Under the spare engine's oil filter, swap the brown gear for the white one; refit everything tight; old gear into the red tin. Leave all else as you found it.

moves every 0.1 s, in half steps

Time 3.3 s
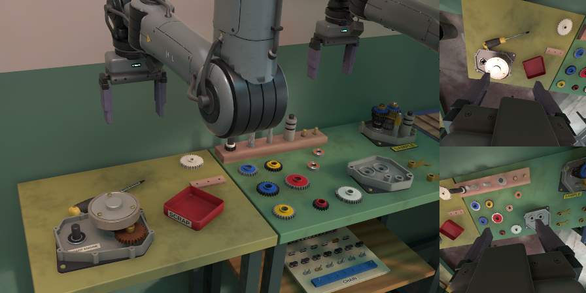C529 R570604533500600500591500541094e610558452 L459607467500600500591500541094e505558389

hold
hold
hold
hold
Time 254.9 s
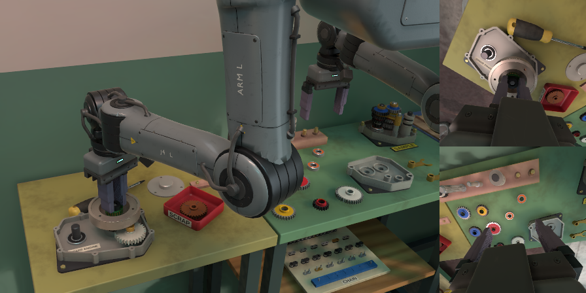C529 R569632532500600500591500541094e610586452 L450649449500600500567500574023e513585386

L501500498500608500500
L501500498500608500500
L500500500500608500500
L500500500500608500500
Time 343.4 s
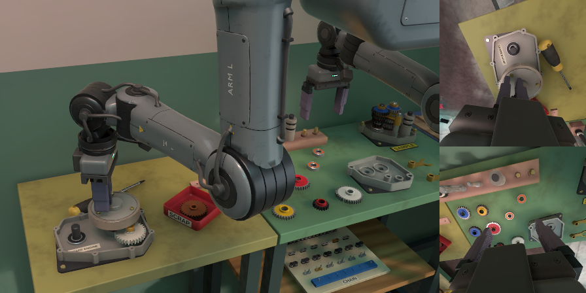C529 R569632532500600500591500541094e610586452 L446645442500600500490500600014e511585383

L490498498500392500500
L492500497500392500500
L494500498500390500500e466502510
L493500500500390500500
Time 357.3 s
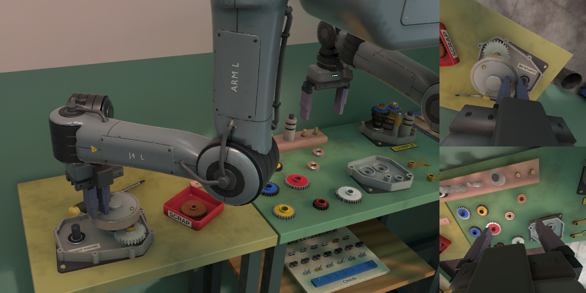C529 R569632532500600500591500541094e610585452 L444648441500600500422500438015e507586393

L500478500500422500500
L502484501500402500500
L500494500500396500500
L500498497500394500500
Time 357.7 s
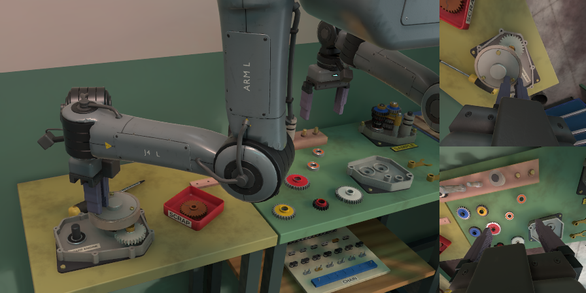C529 R569632532500600500591500541094e610585452 L444645441500600500479500402015e513585395

L500500500500392500500
L500500503500392500500
L500500500500392500500
L498500499500394500500
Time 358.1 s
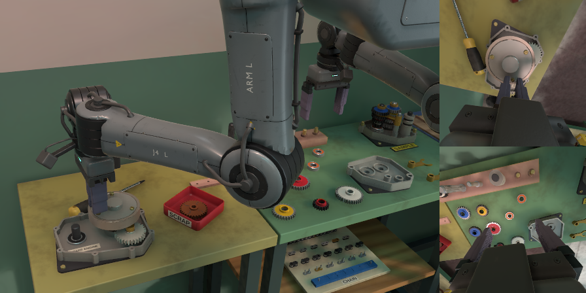C529 R569632532500600500591500541094e610585452 L444645441500600500558500419015e516585391

L500500500500394500500
L500500500500392500500
L500500500500392500500
L500500500500392500500
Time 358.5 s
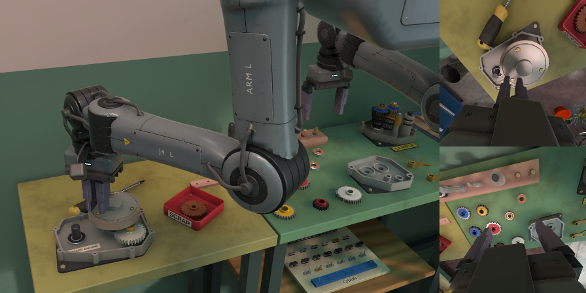C529 R569632532500600500591500541094e610585452 L444645441500600501599500487015e516584387

L500500500500392500500
L500500500498392499500
L500500500498392499500
L500500500500394500500
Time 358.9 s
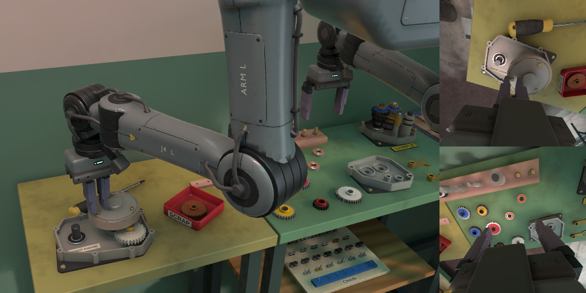C529 R569632532500600500591500541094e610585452 L444645441500600500577500564015e515584385

L500500500500394500500
L500500500500392500500
L500500500500392500500
L500500500500394500500
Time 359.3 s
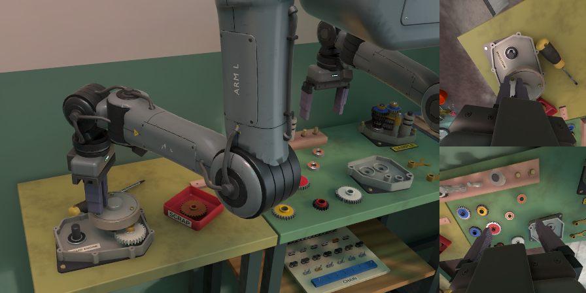C529 R569632532500600500591500541094e610585452 L444645441500600500505500600015e512585385

L500502500500400500500
L498512499500438500500
L500522500500480500486
L502516501
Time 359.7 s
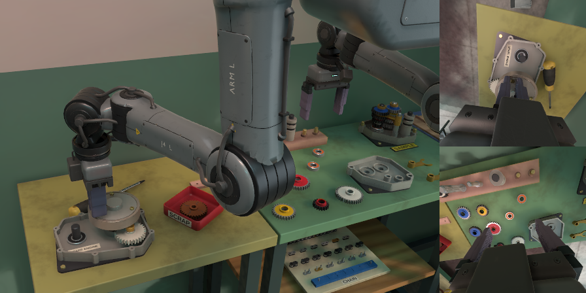C529 R569632532500600500591500541094e610585452 L444648441500600500458500591015e511585387

hold
hold
L498500499500500500500
hold
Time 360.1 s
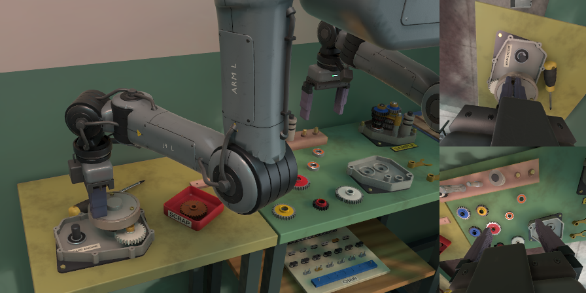C529 R569632532500600500591500541094e610585452 L444649441500600500459500591008e512585387

L500500500500508500500
L500500500500546500500
L498500499500586500500
L498500499500604500500
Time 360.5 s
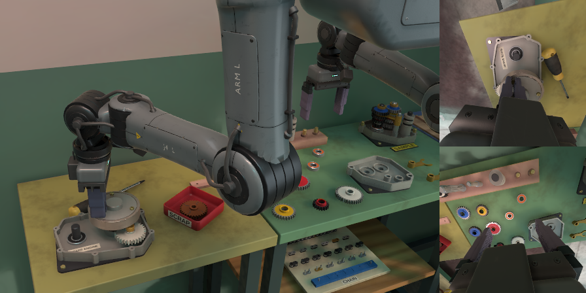C529 R569632532500600500591500541094e610585452 L444649441500600500501500600008e513585387

L500500500499608502500
L499500502499608502500
L499500502500608500500
L499500502500608500500
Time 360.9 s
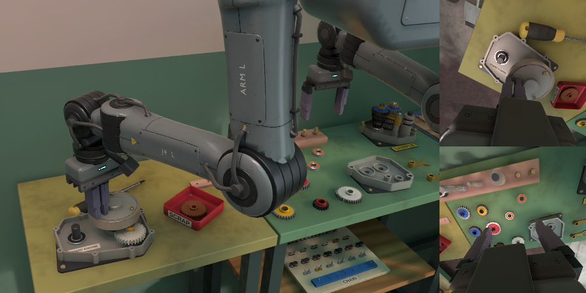C529 R569632532500600500591500541094e610585452 L444649441500600500567500574008e515584386

L499500502502608501500
L500500503502608501500
L500500503500608500500
L500500503500608500500
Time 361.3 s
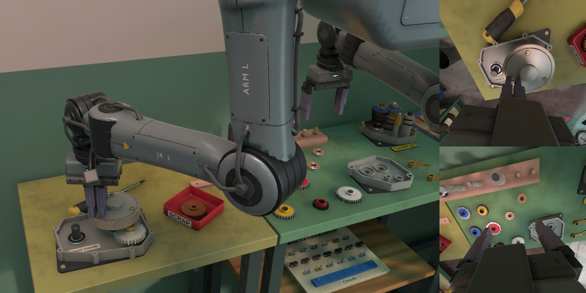C529 R569632532500600500591500541094e610585452 L444649441500600500600500491008e515584387

L500500503500608500500
L500500503500606500500
L502500504500608500500
L503500502500608500500
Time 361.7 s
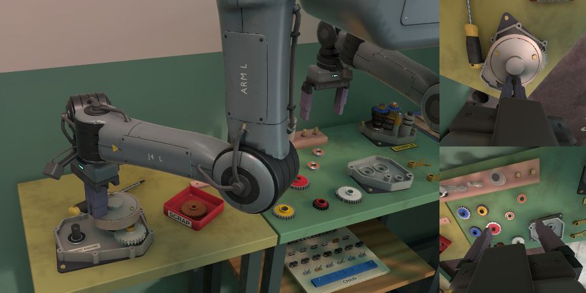C529 R569632532500600500591500541094e610585452 L444648441500600499561500421008e513585388

L503500502501608498500
L502500501501608498500e494502515
L500500503501608498500
L502500501500608500500
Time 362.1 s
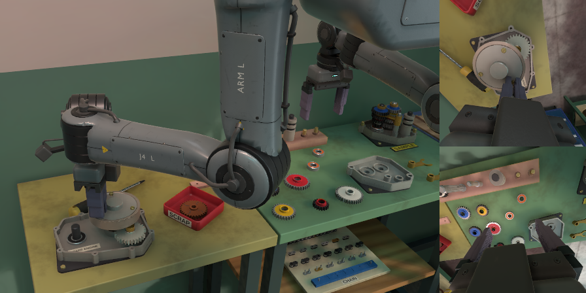C529 R569632532500600500591500541094e610586452 L444649441500600500483500401008e511585391

L502500501502600501510
L502500501501560498506
L499500502501520498500
hold
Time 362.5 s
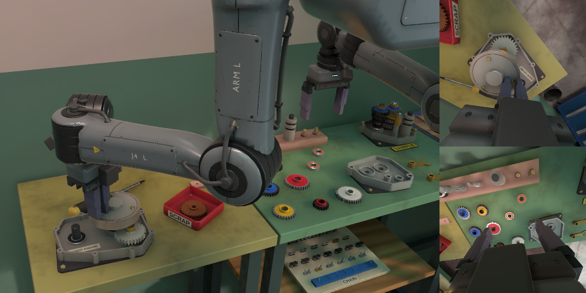C529 R569632532500600500591500541094e610586452 L444649441500600500447500415018e508586393

hold
hold
hold
hold
L501488498
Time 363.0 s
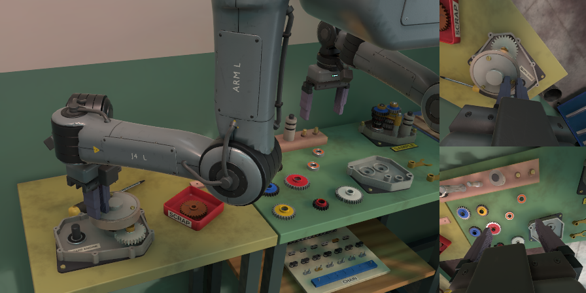C529 R569632532500600500591500541094e610585452 L444648441500600500448501415014e508586393

L501476498499494502500
L502482501500462500500
L500494500500428500500
L501500498498414499500
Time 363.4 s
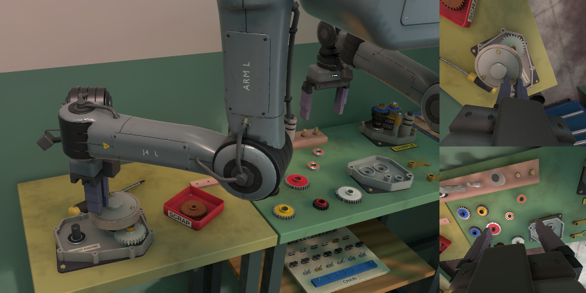C529 R569632532500600500591500541094e610586452 L444645441500600501473501404014e513585396

L501500498500412500500
L500500500500412500500
L498502499500414500500
L499512502500426500500
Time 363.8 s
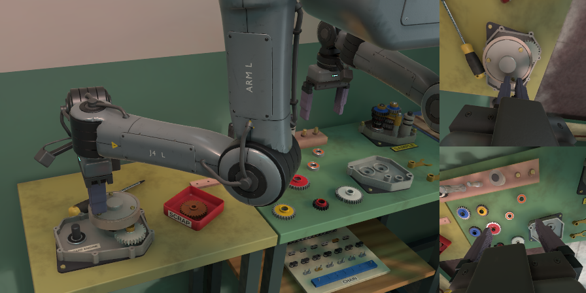C529 R569632532500600500591500541094e610586452 L444646441500600500546500411014e515585393

L500522500500444500486
L501518498500468500500
hold
L499500502
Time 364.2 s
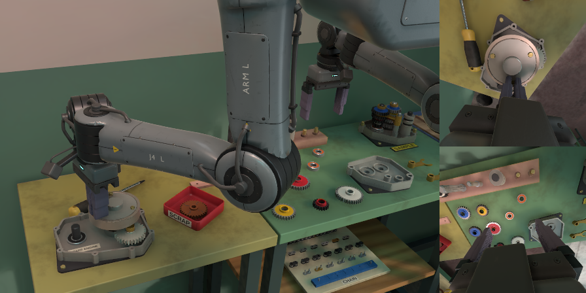C529 R569632532500600500591500541094e610585452 L444649441500600500563500422008e514585389

hold
hold
L499498502500508500500
L499498502500540500500
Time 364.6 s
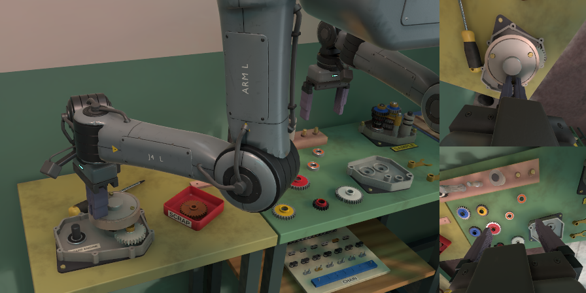C529 R569632532500600500591500541094e610586452 L444649441500600500557500418008e514585389

L500498500500576500500
L500500500500594500500
L500500500500596500500
L502500501500596500500
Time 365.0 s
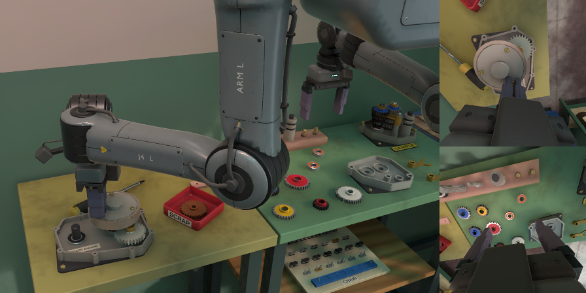C529 R569632532500600500591500541094e610585452 L444649441500600500491500400008e510585391

L502500501500596500500
L500500500500596500500e490502515
L500500500501588498510e500500510
L500500500501554498506
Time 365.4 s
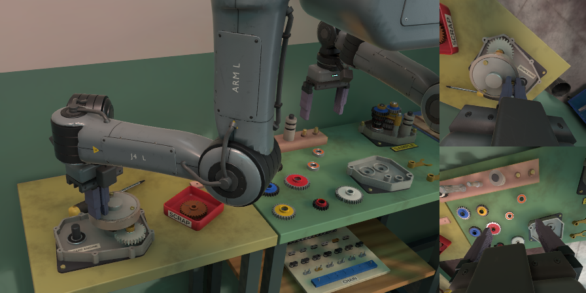C529 R569632532500600500591500541094e610586452 L444649441500600500431500427008e508586393

L502498501500520500500
hold
hold
L500500500
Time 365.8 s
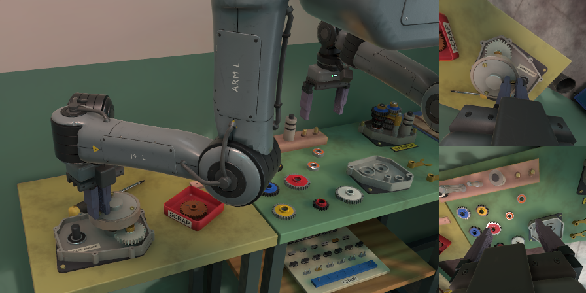C529 R569632532500600500591500541094e610585452 L444648441500600500429500430014e508586393

hold
hold
hold
L500488500
L500478500500492500500
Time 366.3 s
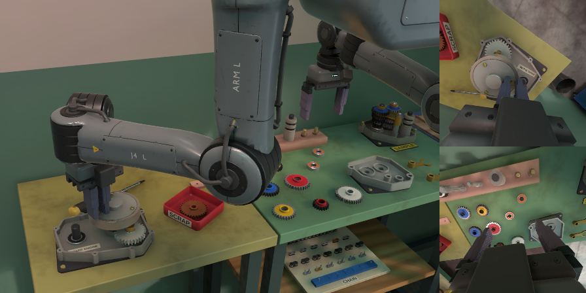C529 R569632532500600500591500541094e610585452 L444647441500600500429500430014e509586395

L502482501500454500500
L500492500500416500500
L500496497500398500500
L500498503500396500500
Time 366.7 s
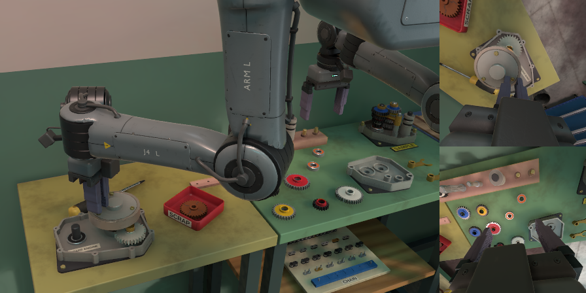C529 R569632532500600500591500541094e610585452 L444645441500600500465500406014e513585396

L503500507500396500500
L503500507500394500500
L501500508500394500500
L500500510500396500500
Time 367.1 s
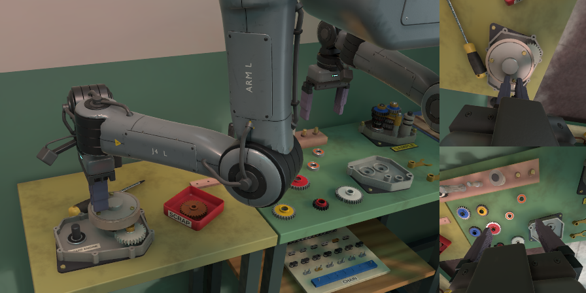C529 R569632532500600500591500541094e610585452 L445645443500600500552500415014e515585391

L501500513500396500500
L504500515500396500500
L505500518500394500500
L502500518500394500500
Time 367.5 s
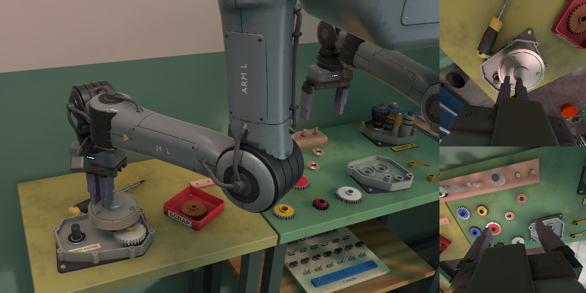C529 R569632532500600500591500541094e610585452 L445645446500600500598500478014e514585388

L502500518500396500500
L505500518500396500500
L505500518500396500500
L503500520500394500500
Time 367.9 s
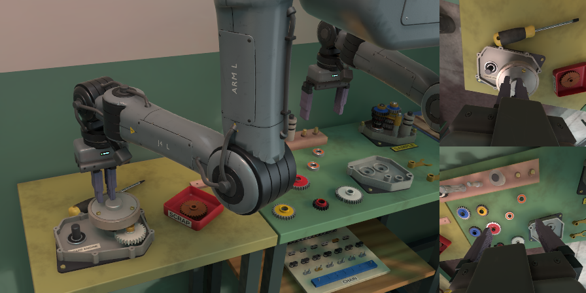C529 R569632532500600500591500541094e610585452 L446645450500600500584500554014e511585387

L503500520500394500500
L503500520500396500500
L503500517500396500500
L503498517500394500500
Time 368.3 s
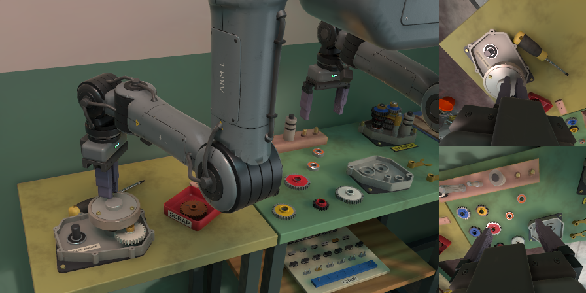C529 R569632532500600500591500541094e610585452 L447645454500600500519500598014e506585388

L502498514501394498500
L502500511500396500500
L503500510500396500500
L501500508500394500500
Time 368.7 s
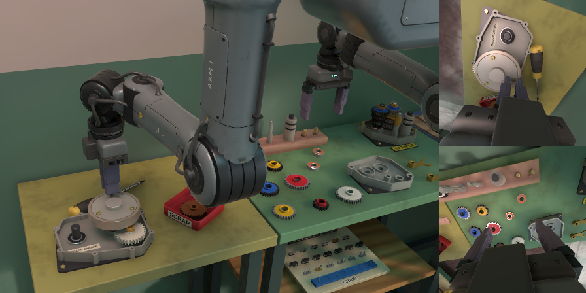C529 R569632532500600500591500541094e610585452 L447645457500600500451500587014e502586391

L501500506500394500500
L500500503500396500500
L500502500500396500500
L499504502500396500500e489500512
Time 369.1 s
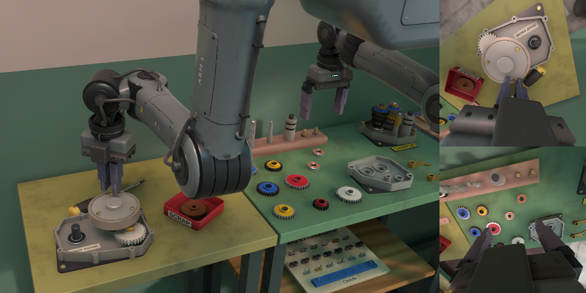C529 R569632532500600500591500541094e610585452 L447645458500600500401500515014e497586394

L500504500500396500500e497500505
L501502498500398500500e500500503
L500510500500416500500e515500510
L499520502500438500486e526502523
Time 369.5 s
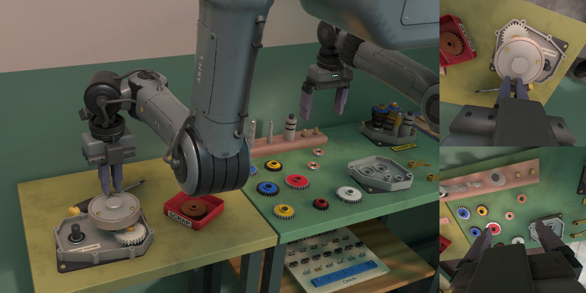C529 R569632532500600500591500541094e610585452 L447646458500600500416500445014e499586396

L502516501500468500500
L503506500500490500500
L501500498
hold
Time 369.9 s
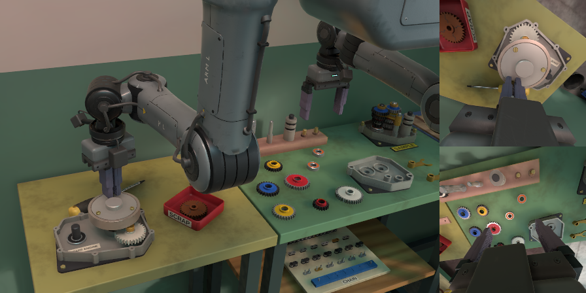C529 R569632532500600500591500541094e610586452 L447648458500600500426500433008e501586398

hold
hold
L500502500500546500500
L500502500500592500500
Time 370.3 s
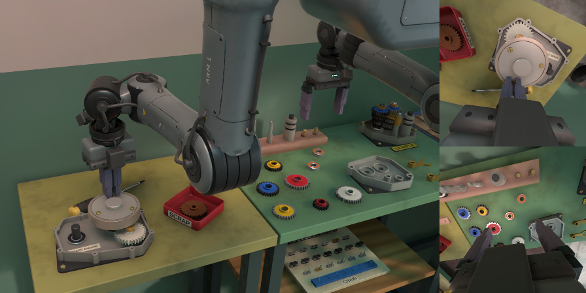C529 R569632532500600500591500541094e610586452 L447648458500600500412500453008e501586397

L501500498500608500500
L501500498500610500500
L500500500500610500500
L500502500499610502500
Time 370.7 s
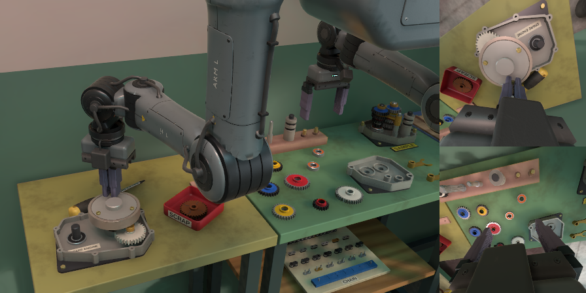C529 R569632532500600500591500541094e610586452 L447648458500600501406500533008e505586393

L500502500499610502500
L500500500500610500500
L500500500500608500500
L500500500500608500500
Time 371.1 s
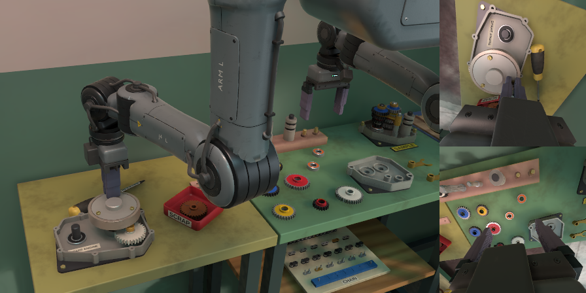C529 R569632532500600500591500541094e610586452 L447648458500600500461500592008e506586391

L500500500500608500500
L500500500500608500500
L500502500500608500500
L499502502500608500500
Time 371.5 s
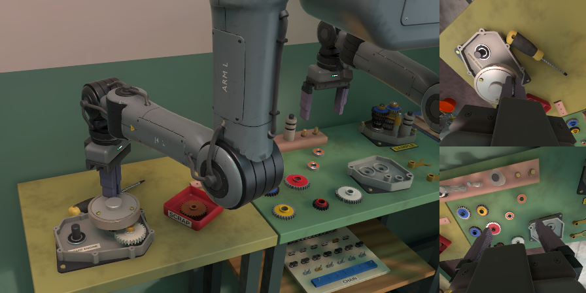C529 R569632532500600500591500541094e610586452 L447648458501600500541500591008e508586391

L499500502502608501500
L499500502502608501500
L499502502502608501500
L499502502500608500500
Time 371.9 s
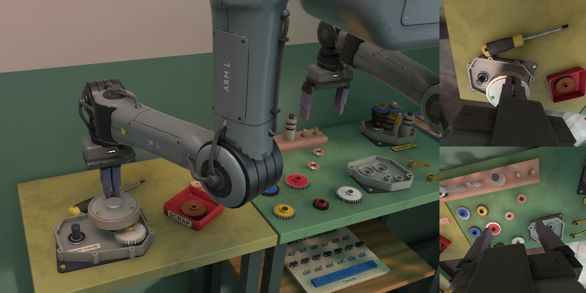C529 R569632532500600500591500541094e610586452 L447648458500600500595500531008e508586392

L500500503500608500500
L502500501500608500500
L502500501502608501500
L500500503502608501500
